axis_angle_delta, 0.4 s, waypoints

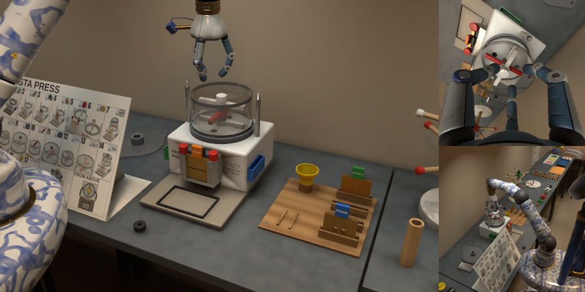R 532 -313 288, 0 0 -100, 97 -22 0, 45, tips 0 -32 147, 26 16 147, -26 16 146. Base. Camera -490 -583 654, 85 21 -48, 23 -97 -2

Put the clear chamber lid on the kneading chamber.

position: 3.6 9.4 -1.2; rotation: 0.26 0.19 -0.95 0.6; gripper: 5.8; thumb: 0.0 -0.5 0.0; index: 0.6 0.3 0.0; middle: -0.6 0.3 0.0
base: 0.0 0.1 0.0
